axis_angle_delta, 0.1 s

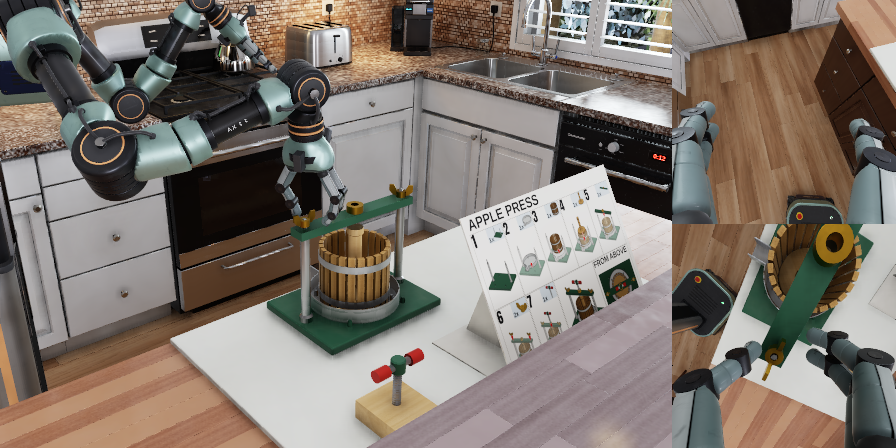R 483 -476 252, 9 11 -99, 75 -66 0, 44, tips 0 -31 145, 12 30 147, -12 30 147. L 596 260 366, 68 3 -74, 1 -100 -3, 126, tips 0 75 145, 12 -74 147, -12 -74 147. Base. Camera 131 -1553 746, 31 85 -42, 94 -35 0

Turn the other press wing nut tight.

right position: 0.4 -0.1 0.0; gripper: 4.4; thumb: 0.0 0.1 0.0; index: 0.0 0.1 0.0; middle: 0.0 0.0 0.0
left position: 0.0 0.0 0.0; rotation: -0.94 -0.35 -0.01 0.1; index: 0.0 0.0 0.0; middle: 0.0 0.0 0.0
base: 0.0 0.0 0.0
